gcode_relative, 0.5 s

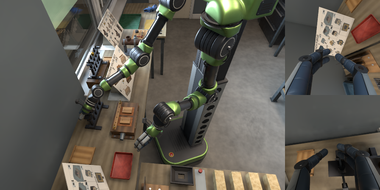R 781 -51 191, 58 -22 -78, -42 -91 -6, 22, tips 0 -20 145, 12 19 147, -12 19 147. L 469 360 338, 78 28 -55, -49 -26 -83, 12, tips 0 15 146, 12 -14 147, -12 -14 147. Base. Camera 514 754 1214, -14 -63 -77, -96 28 -6

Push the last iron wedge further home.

T1 G91 G1 X-0.3 Y0.3 Z0.2 A0.0 B0.0 C0.0 S21.8
T1 M100 (middle) 0.0 1.6 -0.1
T2 G91 G1 X0.0 Y0.0 Z0.0 A0.0 B0.0 C0.0 S12.2
